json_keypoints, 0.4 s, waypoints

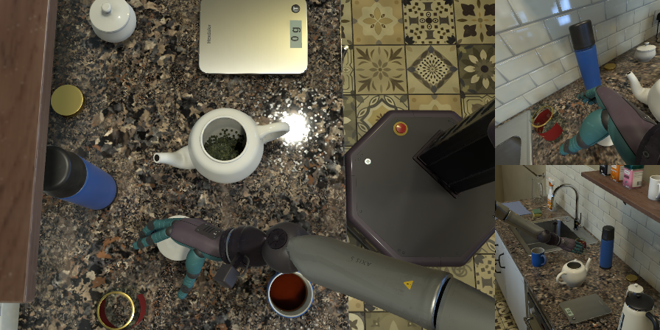R 684 -325 109, 79 -4 -61, -5 -100 1, 96, tips 16 -10 124, 22 104 125, 3 105 126, -13 107 122, -28 104 102. Camera 568 -226 1022, -12 -13 -98, -71 70 -1
{"arm": {"points": [588.6, -320.0, 182.2, 686.4, -267.1, 108.7, 680.7, -383.0, 109.3], "thumb": [16.1, -9.9, 123.6], "index": [21.8, 104.2, 124.8], "middle": [3.4, 104.9, 126.0], "ring": [-12.5, 106.7, 121.6], "little": [-28.1, 104.4, 102.2]}}

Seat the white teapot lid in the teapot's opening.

{"arm": {"points": [532.5, -267.3, 203.8, 627.7, -257.9, 110.9, 566.6, -356.5, 110.8], "thumb": [14.8, -11.8, 123.2], "index": [20.9, 106.0, 123.8], "middle": [3.8, 106.0, 125.1], "ring": [-12.6, 106.7, 121.6]}}
